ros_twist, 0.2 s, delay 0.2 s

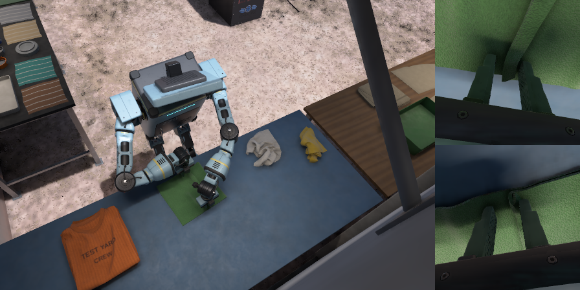R 312 -74 824, 0 9 -100, -5 99 9, 28. L 545 -59 827, 0 9 -100, -6 99 9, 28. Base. Camera 1047 -419 2323, -45 34 -83, 53 85 6

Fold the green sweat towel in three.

right_twist: {linear: {x: 0.007, y: -0.066, z: 0.008}, angular: {x: -0.29, y: -0.01, z: 0.00}}
right_gripper: {position: 0.028}
left_twist: {linear: {x: 0.001, y: -0.059, z: 0.006}, angular: {x: -0.29, y: -0.01, z: -0.02}}
left_gripper: {position: 0.028}
cmd_vel: {linear: {x: 0.000, y: 0.000}, angular: {z: 0.00}}
